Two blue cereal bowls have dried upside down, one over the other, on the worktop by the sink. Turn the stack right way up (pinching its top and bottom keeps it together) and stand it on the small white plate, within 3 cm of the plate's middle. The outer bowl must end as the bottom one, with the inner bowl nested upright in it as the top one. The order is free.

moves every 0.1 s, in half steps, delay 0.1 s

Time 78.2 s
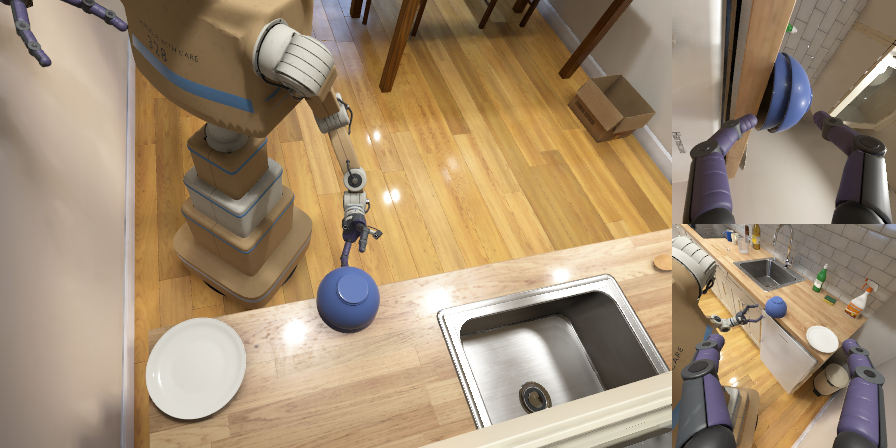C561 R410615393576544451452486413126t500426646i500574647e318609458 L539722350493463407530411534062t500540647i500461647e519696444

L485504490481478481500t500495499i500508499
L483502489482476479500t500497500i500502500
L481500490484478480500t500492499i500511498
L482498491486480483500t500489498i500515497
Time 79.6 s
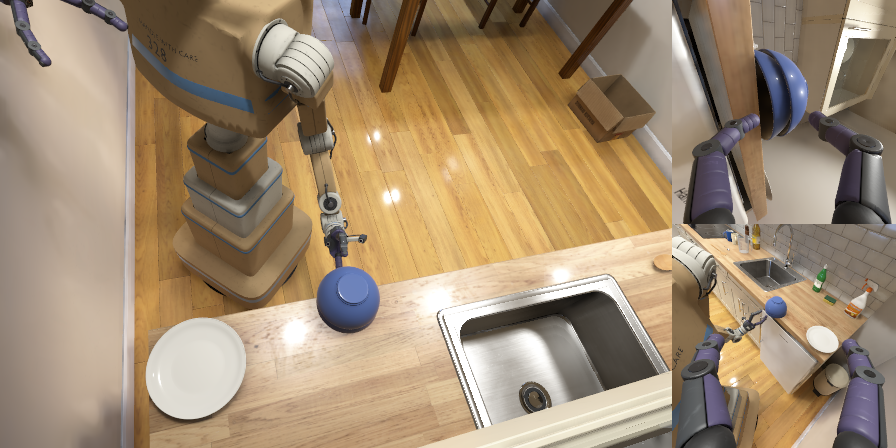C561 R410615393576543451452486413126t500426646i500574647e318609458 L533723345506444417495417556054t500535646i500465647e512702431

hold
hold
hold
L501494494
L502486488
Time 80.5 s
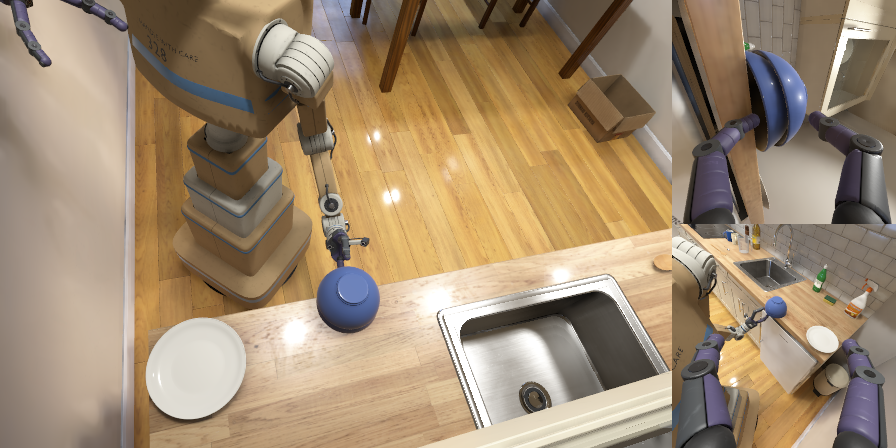C561 R410615393576544451452486413126t500426646i500574647e318609458 L534717340506443418496418557052t500535646i500467646e511702432

L503462477t500489498i500515497e505500503
L504464472497500501500t500497500i500502500e511500497
L504468472t500493499i500511498e511500492
L504474472t500502501i500497501e509500491
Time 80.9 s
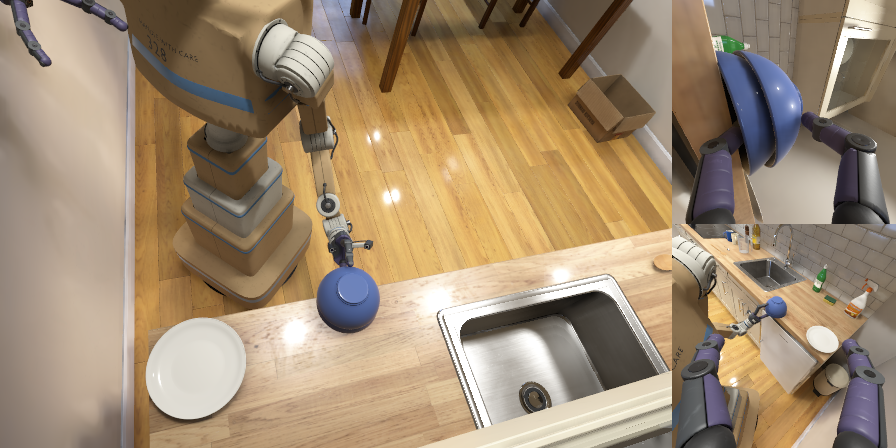C561 R410615393576543451452486413126t500426646i500574647e318609458 L535710334506442418496418557035t500527645i500475645e513702432

L502478479t500498500i500504500e508500493
L502482483t500501501i500495502
L501486489i500497501
L500486496i500496501
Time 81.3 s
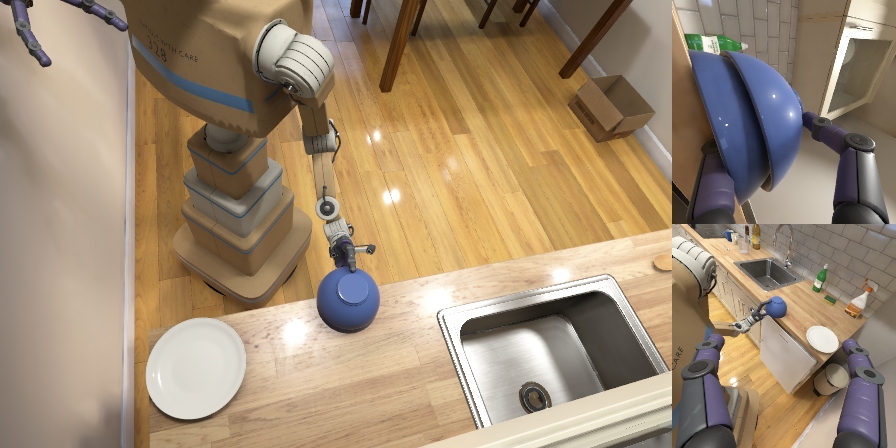C561 R410615393576544451452486413126t500426646i500574647e318609458 L535707330507442418496418557037t500527646i500474647e514702431

hold
hold
hold
Lt500495500
hold
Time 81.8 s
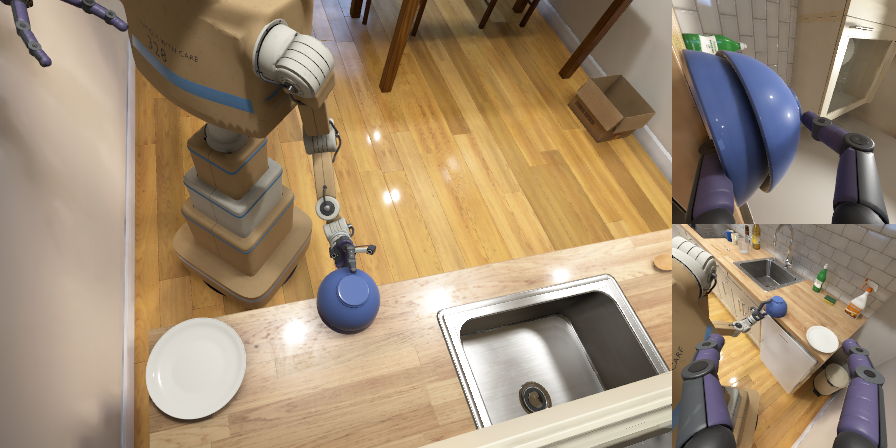C561 R410615393576544451452486413126t500426646i500574647e318609458 L535706330506442419496418558038t500526646i500472647e515702431

Lt500495500
Lt500497499i500505499
Lt500486495i500522493
Lt500475488i500538483
Lt500466481i500543475
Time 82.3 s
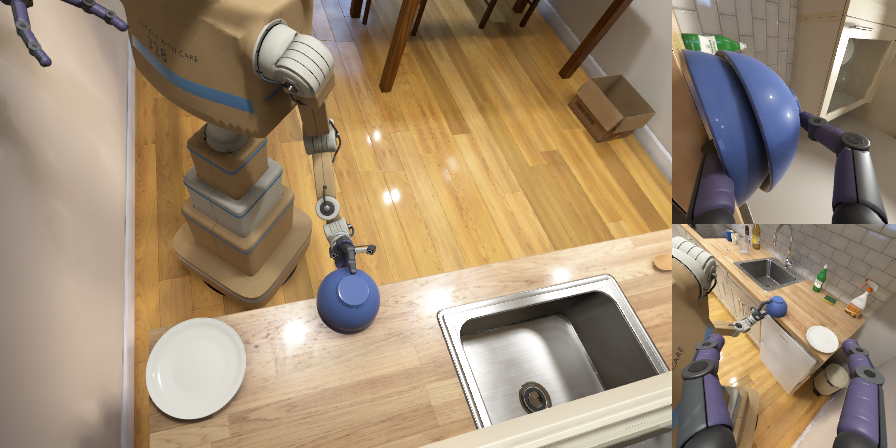C561 R410615393576544451452486413126t500426646i500574647e318609458 L535706330506442419496419558021t500522646i500484643e514702431

Lt500465481i500532483
Lt500463480i500534482
Lt500468482i500531484
hold
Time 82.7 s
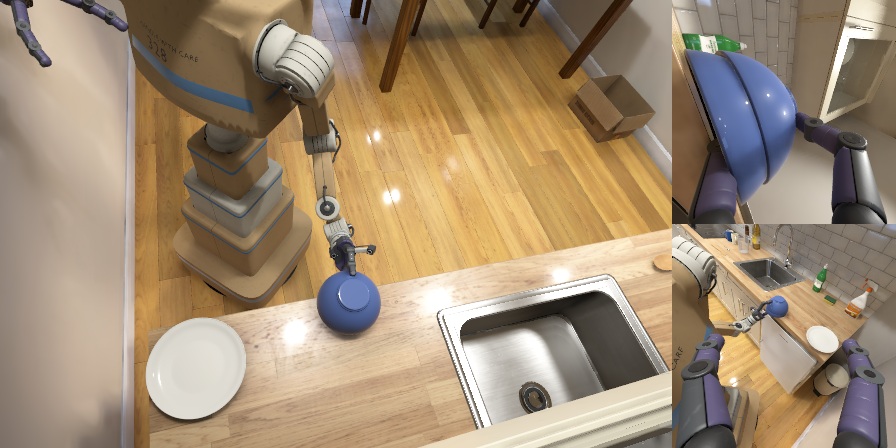C561 R410615393576544451452486413126t500426646i500574647e318609458 L535706330507442419496418558014t500517644i500486642e515702431

hold
hold
hold
Li500532484
hold
hold
hold
Lt500468481
hold
hold
Li500531484
Li500531485
hold
hold
hold
hold
hold
hold
Lt500468480
hold
Li500531485
Li500531486
hold
hold
hold
hold
hold
hold
Lt500467480
hold
hold
hold
hold
hold
hold
Lt500467479i500530486
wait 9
Li500530487
hold
hold
hold
Li500530486
hold
L500488500502500501500
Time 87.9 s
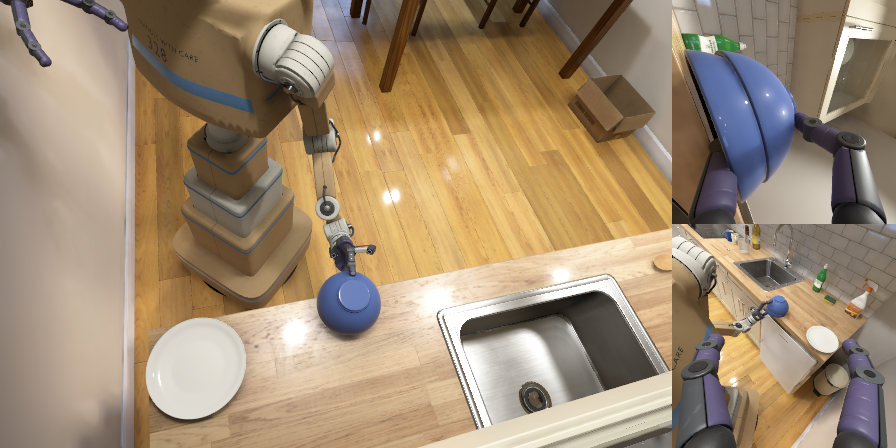C561 R410615393576544451452486413126t500426646i500574647e318609458 L535706330506442419496418558014t500516644i500486643e515702431

L502468501504500502500t500467478
L504448502507504504500
L506434501511508508500t500471480i500535482
L506430501517512516500t500473482i500538481
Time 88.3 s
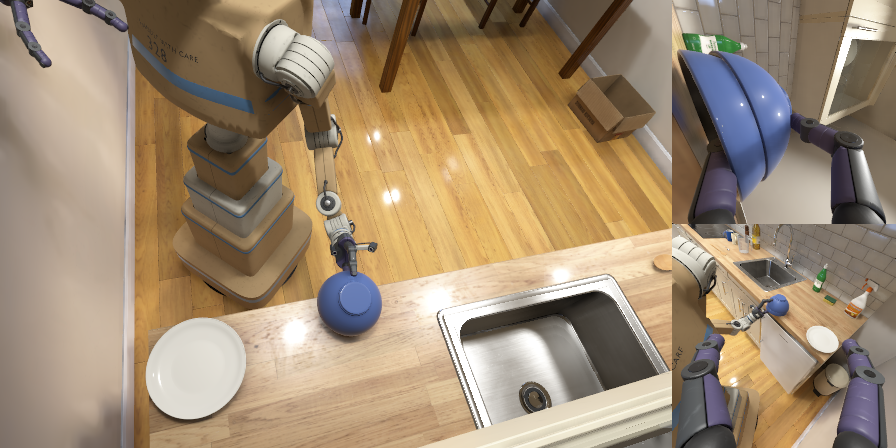C561 R410615393576544451452486413126t500426646i500574647e318609458 L536700329506447416499415553013t500512642i500482645e518699438

L505430498518516521500i500538480
L505434496519518524500
L503444495518518526500
L501452494517516527500e520482518
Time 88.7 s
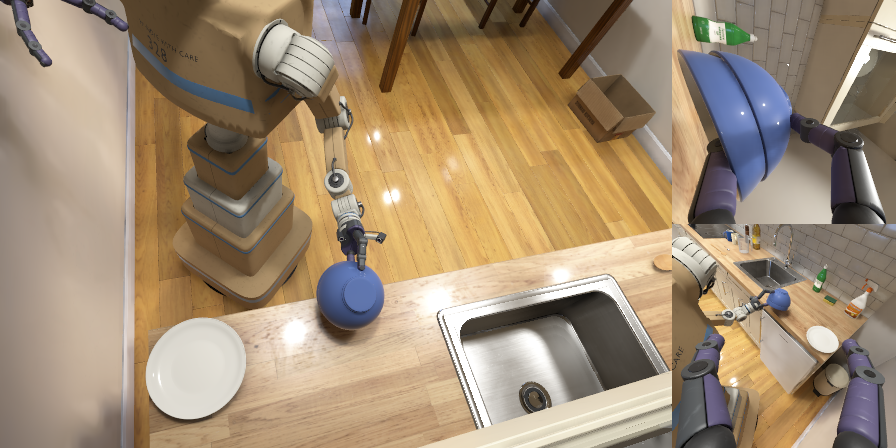C561 R410615393576544451452486413126t500426646i500574647e318609458 L537687328504462408518409538013t500512643i500482645e525692448

L500458491514516528500
L497462489514516528500
L493466487515516531500
L491472486515514531500
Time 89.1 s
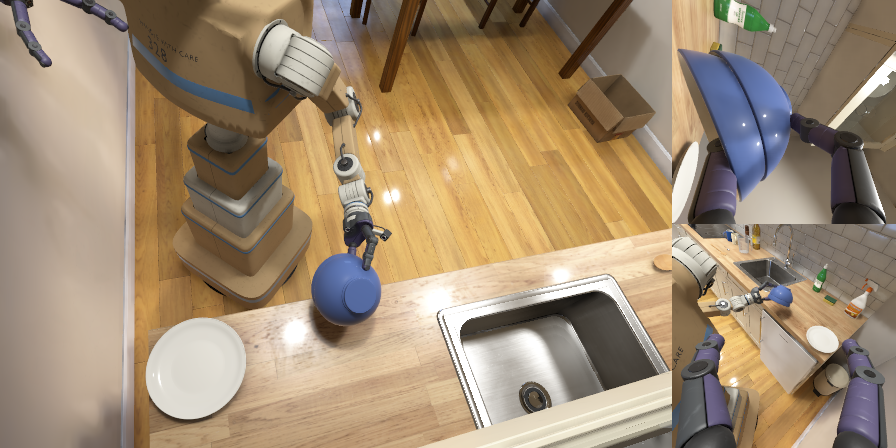C561 R410615393576544451452486413126t500426646i500574647e318609458 L536680325499475403541411523013t500512643i500482645e530689449

L490476485515512531500
L486478483515512531500
L483482482517512532500
L481486481517510532500
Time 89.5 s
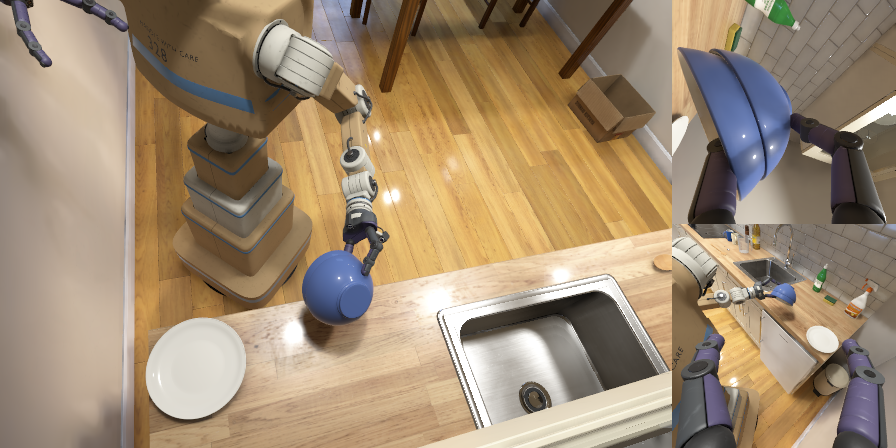C561 R410615393576544451452486413126t500426646i500574647e318609458 L534677321494487401561421507013t500512643i500482645e537687446

L479490480517508532500
L475490480516508534500
L473494479516508534500i500538479
L469496477519508533500
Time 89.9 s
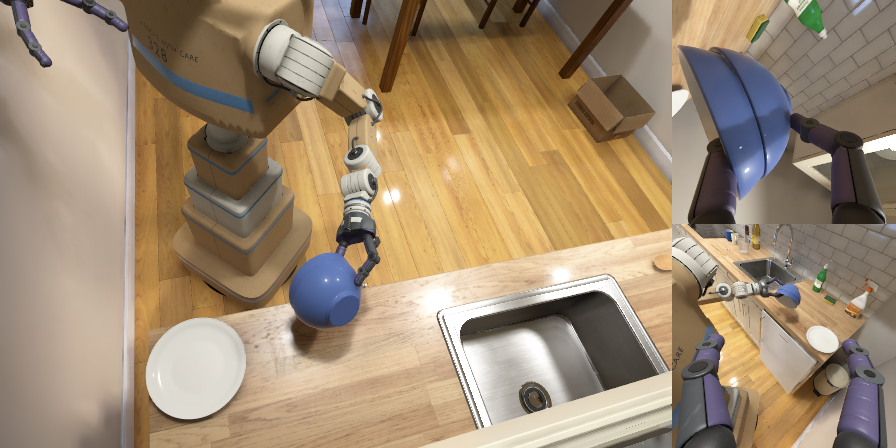C561 R410615393576544451452486413126t500426646i500574647e318609458 L529677316490499401578438492013t500512643i500482645e544685440

L467498478519506533500t500473483
L467498478519504533500
L464500478519504533500
L460500476519504533500
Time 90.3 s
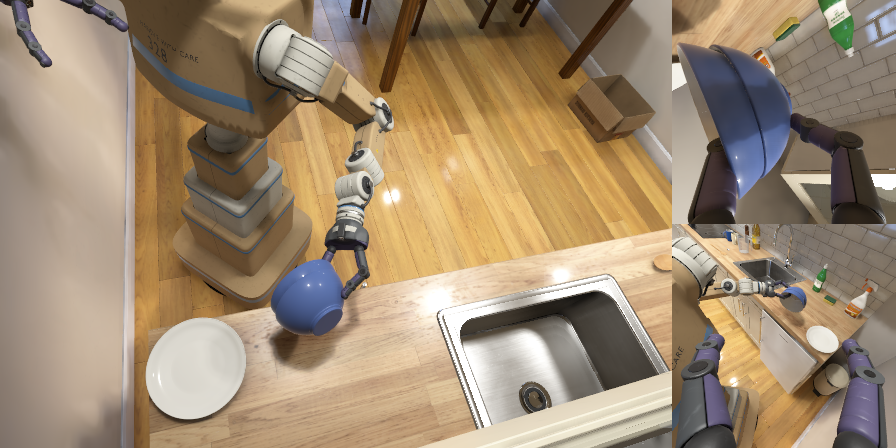C561 R410615393576544451452486413126t500426646i500574647e318609458 L522678310485511402589459481013t500512643i500482645e550684430

L458502477519502533500
L458502477519500533500
L455502478520500534500t500473483
L455502478520500534500
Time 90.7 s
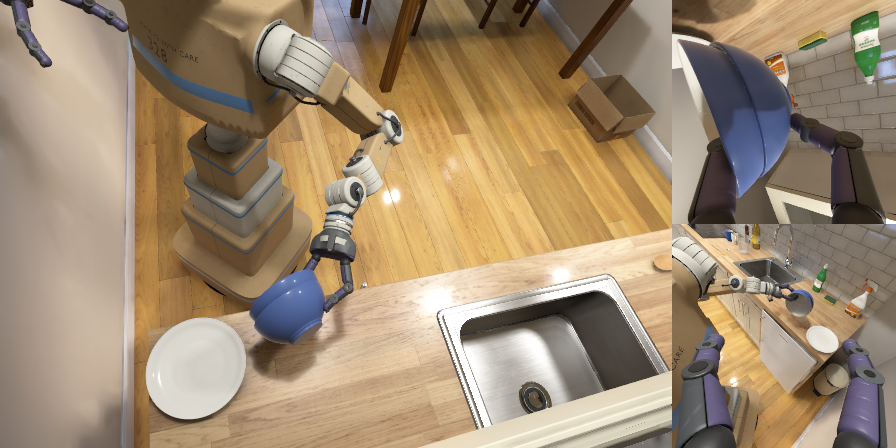C561 R410615393576544451452486413126t500426646i500574647e318609458 L513680304480521404596485476013t500512643i500482645e554682417

L454502480521498532500i500538478
L451504481523498533500
L451504481523498533500
L451502481521496532500
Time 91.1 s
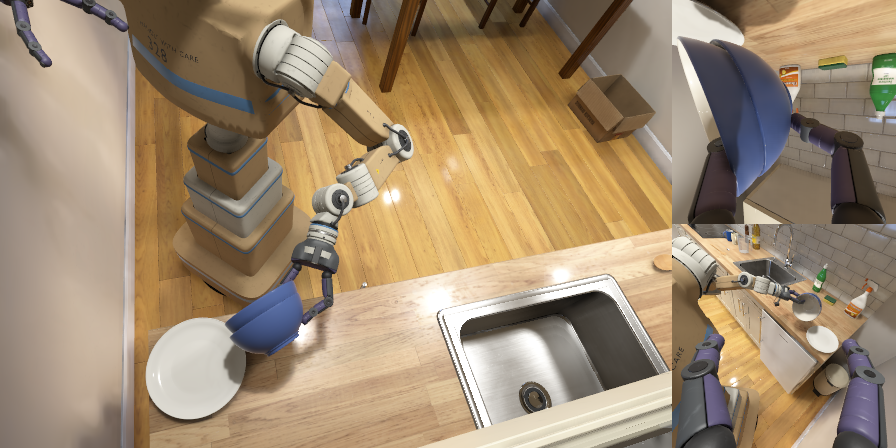C561 R410615393576544451452486413126t500426646i500574647e318609458 L502682299475532409597511477013t500512643i500483645e558677402

L450502482522494530500
L451504485522494530500t500473483
L451506485524494531500
L450506487524492531500
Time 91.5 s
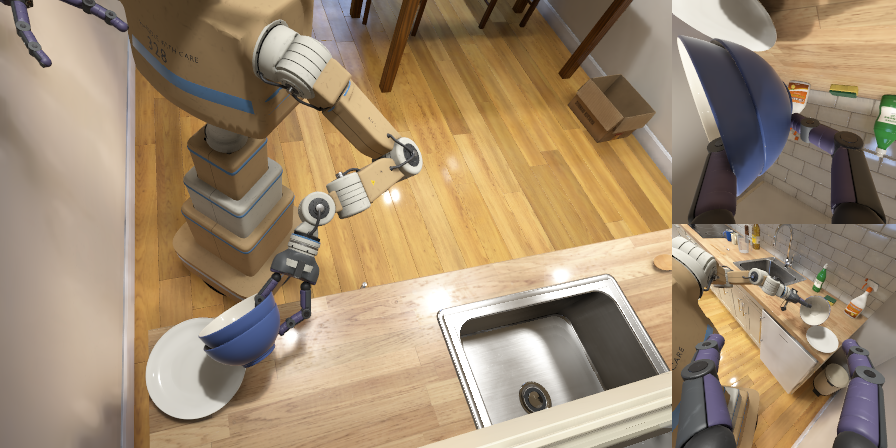C561 R410615393576544451452486413126t500426646i500574647e318609459 L492685295471542414593534485013t500513643i500483645e557671386

L452506488525490529500
L456508490525490529500
L455510491525490529500t500473483
L455512494525488529500
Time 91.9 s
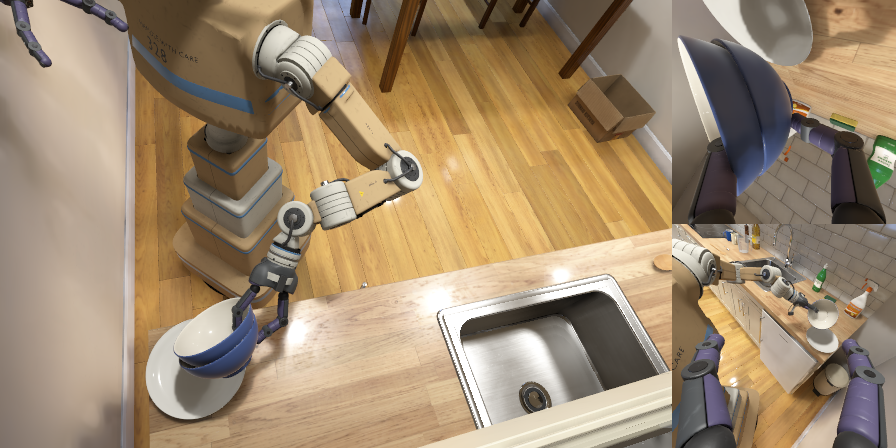C561 R410615393576544451452486413126t500426646i500574647e318609459 L482689291468552420585553501013t500513643i500483645e551667373

L457512495524486527500
L461512497524486527500
L462512498525486525500
L464514499525484525500
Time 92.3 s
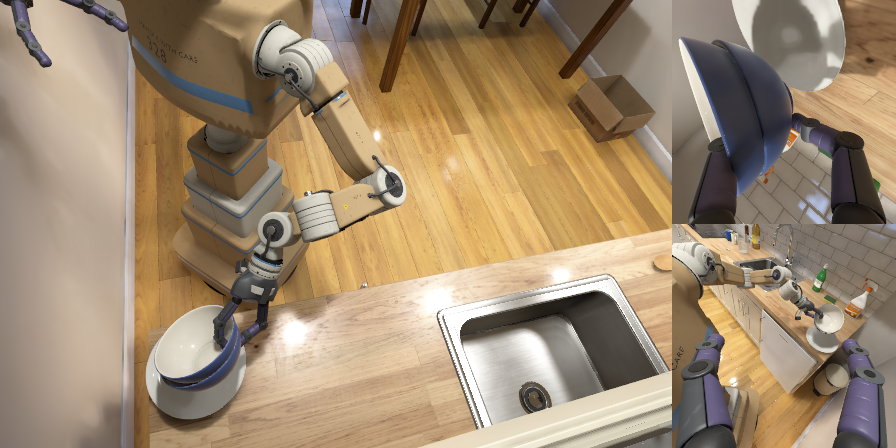C561 R410615393576544451452486413126t500426646i500574647e318609459 L473693290466560428572566521013t500513643i500484645e541670365

L468516501523484524500i500537479
L473520504524484522500
L476520507525482520500e470504484
L479520509524480520500e479494484
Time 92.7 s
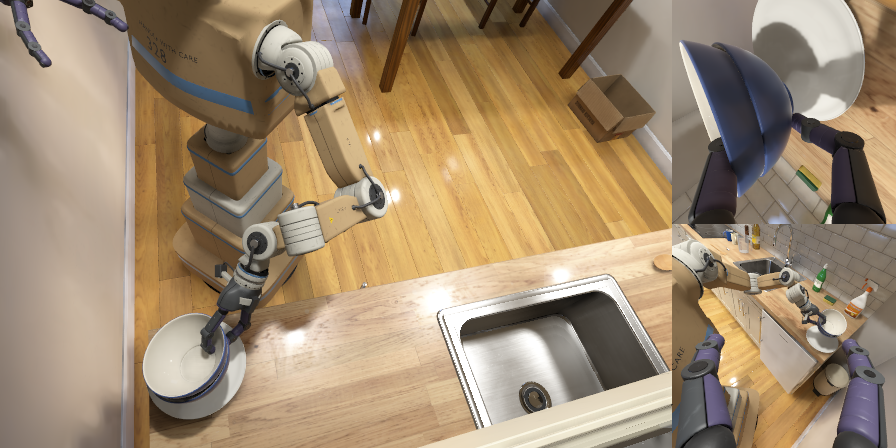C561 R410615393576544451452486413126t500426646i500574647e318609459 L466699289464568436558570542013t500514643i500484645e533672360

L486518509522482519500e486494488
L493514510519484515500e494494490
L495508509512488511500e497494494
L496504507508492507500e502496496
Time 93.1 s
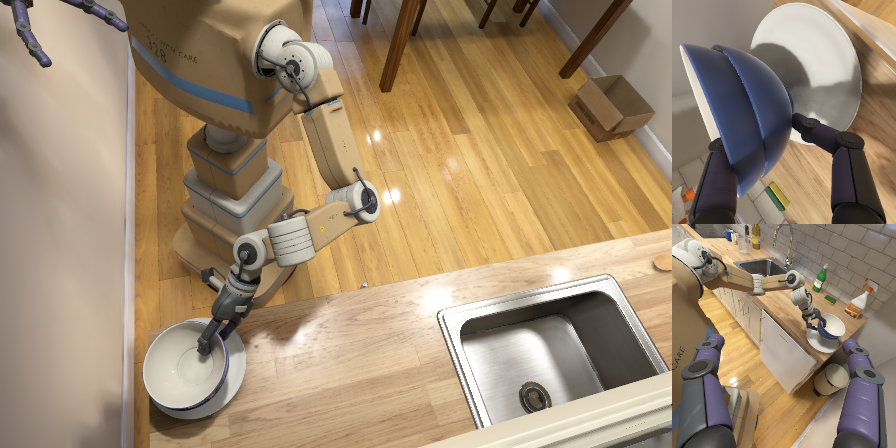C561 R410615393576544451452486413126t500426646i500574647e318609458 L464704291464574443543567560013t500514643i500484645e531670358

Le499498497
Li500536478
hold
L500492504
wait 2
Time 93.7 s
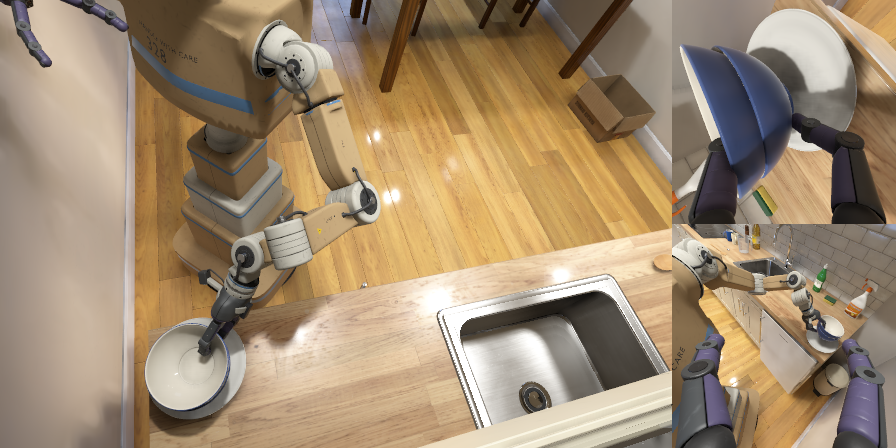C561 R410615393576544451452486413126t500426646i500574647e318609459 L463705291464575445541566563013t500514643i500484645e531670358

hold
hold
hold
hold
Li500537478
hold
hold
Lt500473484
hold
hold
hold
hold
hold
hold
hold
hold
hold
hold
hold
hold
Li500537477
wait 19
L496498507496500503500
L492504511495500504500i500537476
L489510512494500503500
L490512510494500503500
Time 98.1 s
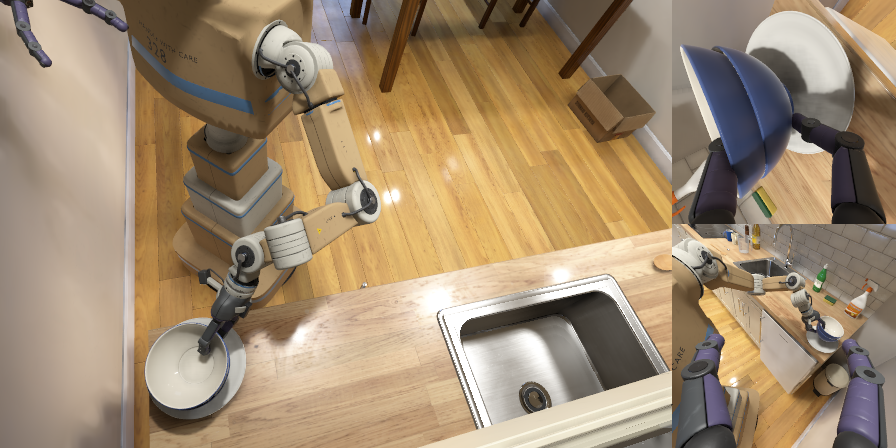C561 R410615393576544451452486413126t500426646i500574647e318609459 L462707292463574444540567563013t500514643i500484645e531672359

L495512509494500503500
L498508508
L499502506
L498498504
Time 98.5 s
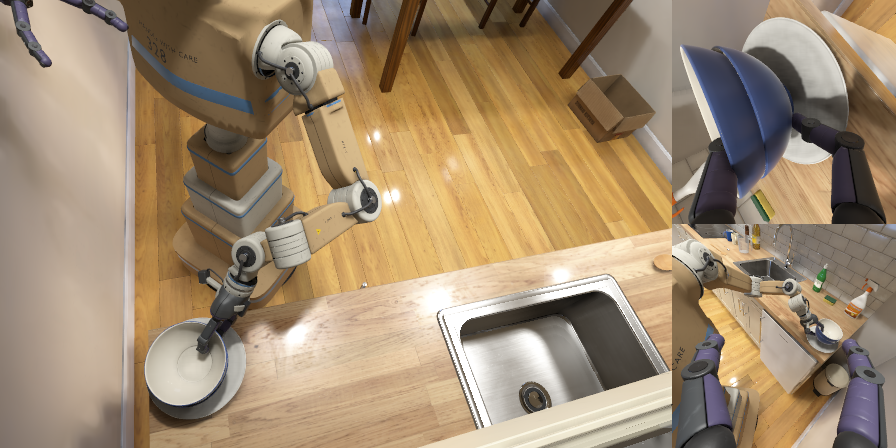C561 R410615393576544451452486413126t500426646i500574647e318609458 L461711293463572442539569561013t500514643i500484645e533674362

L498496504t500473484
hold
Lt500473485
hold
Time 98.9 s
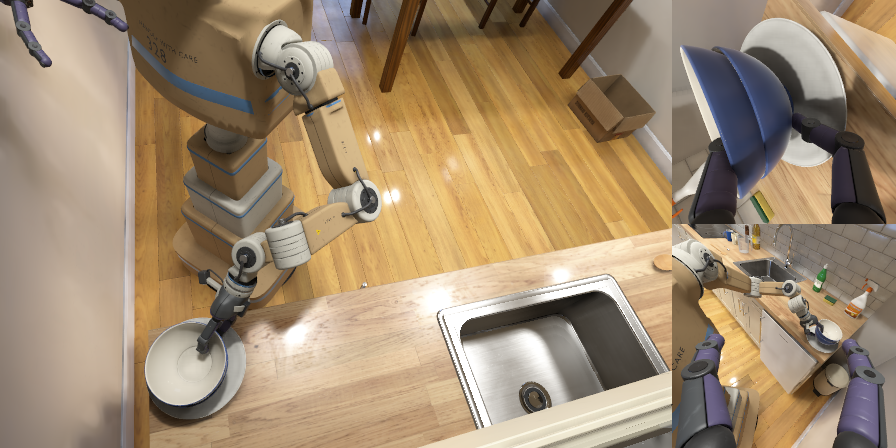C561 R410615393576544451452486413126t500426646i500574647e318609458 L461711293462572442539569561013t500514643i500484645e532674362

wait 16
Li500538476
hold
Lt500473485
hold
hold
hold
hold
hold
hold
hold
hold
hold
hold
hold
hold
hold
Li500538475
hold
Lt500476487i500535479
Lt500488495i500517492
L502492505t500501500i500499500
L502492508t500502500i500498500
L502492508t500499499i500500499
L504490509t500500499i500498500
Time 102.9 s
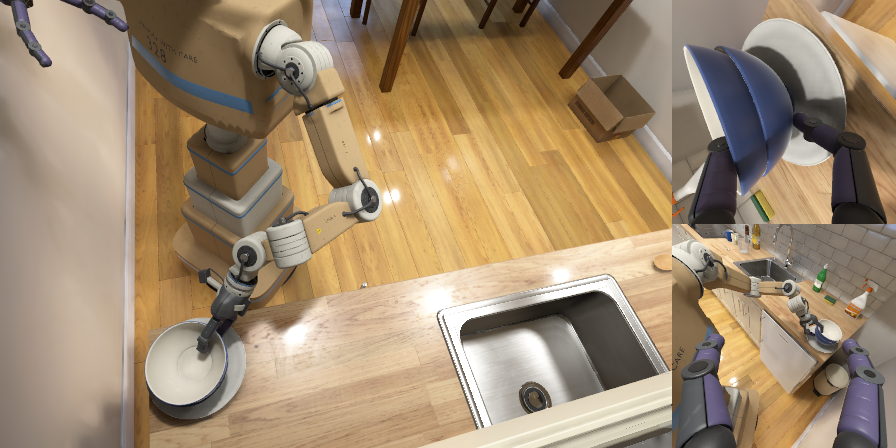C561 R410615393576544451452486413126t500426646i500574647e318609458 L461711293462572442539570560018t500518644i500483645e533674363

L504488509t500500499i500497500
L505484512t500509501i500490502
L506478514t500506501i500494501
L506474514t500514501i500489501
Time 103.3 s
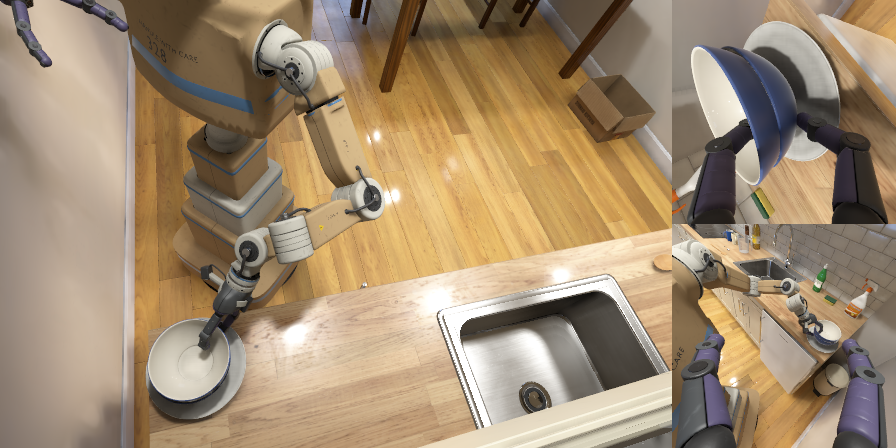C561 R410615393576544451452486413126t500426646i500574647e318609458 L462708295462572441539570560029t500524645i500478645e535673362

L506470514t500505501i500495501
L509464516t500507501i500491501
L510458519499500502500t500501500i500495500e518464487
L513450523495500504500t500506500i500492500e534450491
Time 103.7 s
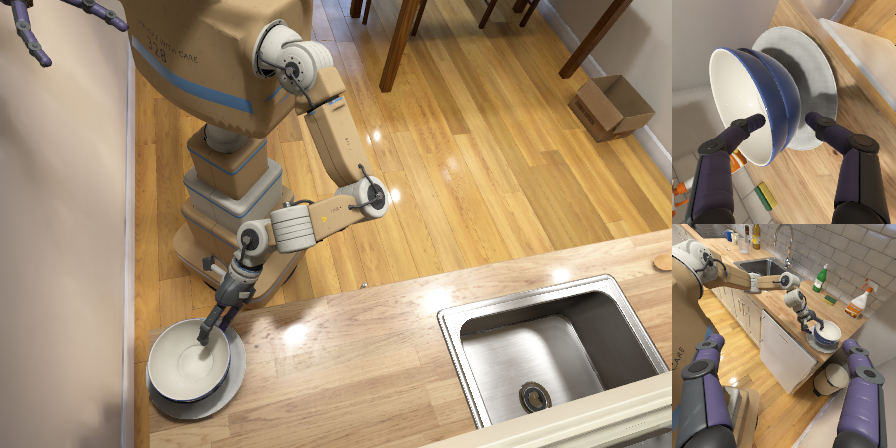C561 R410615393576544451452486413126t500426646i500574647e318609458 L464702298462571441538570560046t500533646i500470647e537668361

L514450528493500505500t500502500i500497500e541450499
L518448535490500506500t500506500i500493500
L523450542489500508500t500502500i500497500
L527458546490500506500t500505500i500494500
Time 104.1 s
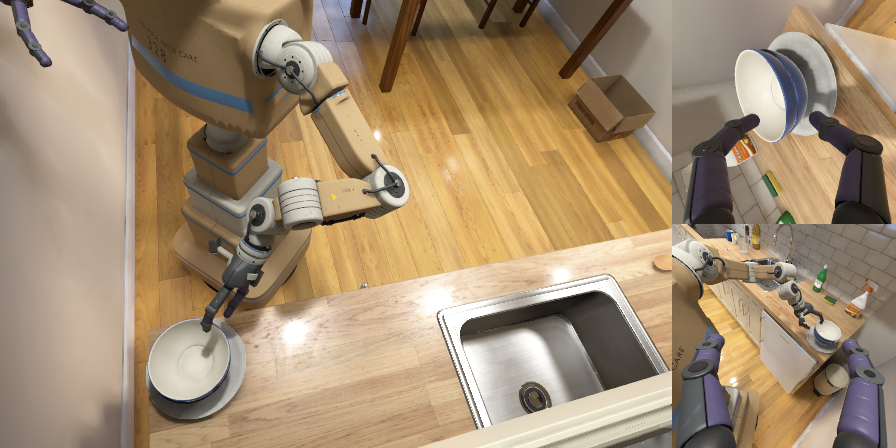C561 R410615393576544451452486413126t500426646i500574647e318609458 L467691304459566436535575556058t500538646i500463646e548658363

L528466549491502504500t500502500i500498500
L523476542494502503500t500504500i500496500
L518484535496500503500
L509490521498500504500
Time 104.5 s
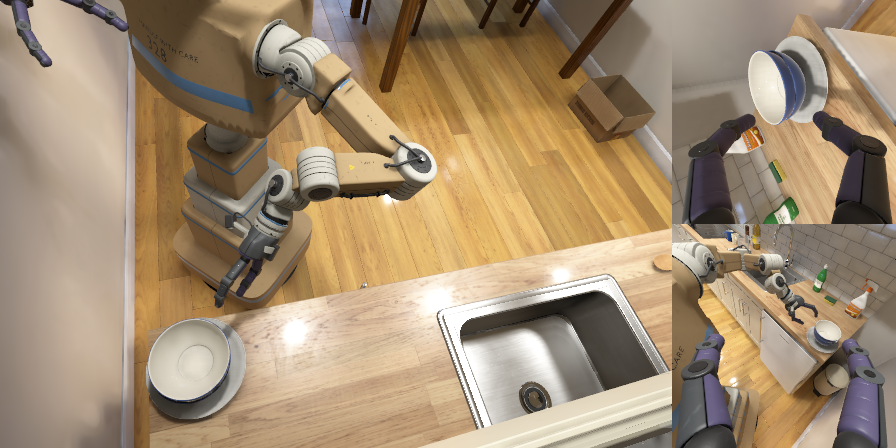C561 R411615393576544451452486413126t500426646i500574647e318609458 L473685313457561433533580551065t500541646i500460646e557648369

L503494511
hold
hold
hold
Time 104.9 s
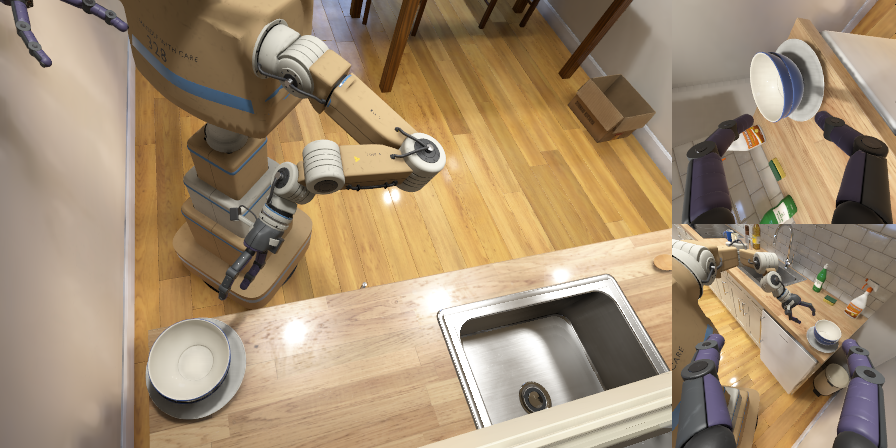C561 R410615393576544451452486413126t500426646i500574647e318609458 L474685314456560433532580551067t500542646i500458646e559647370

hold
hold
hold
hold
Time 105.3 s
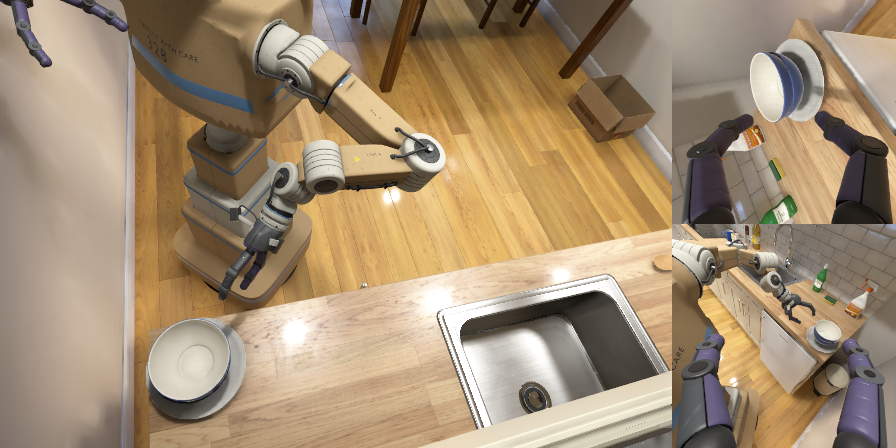C561 R410615393576544451452486413126t500426646i500574647e318609458 L474685314456560433532580551068t500542646i500458646e559647370

hold
hold
hold
hold
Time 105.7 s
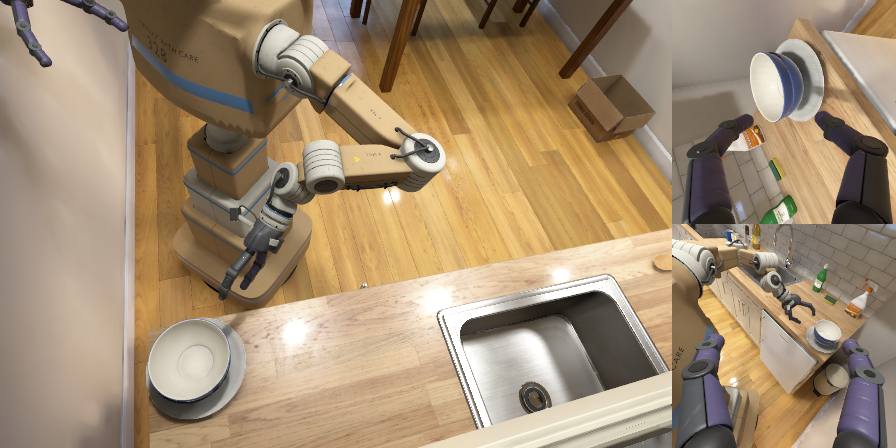C561 R410615393576544451452486413126t500426646i500574647e318609458 L474685314456560433532580551068t500542646i500458646e559647370

done
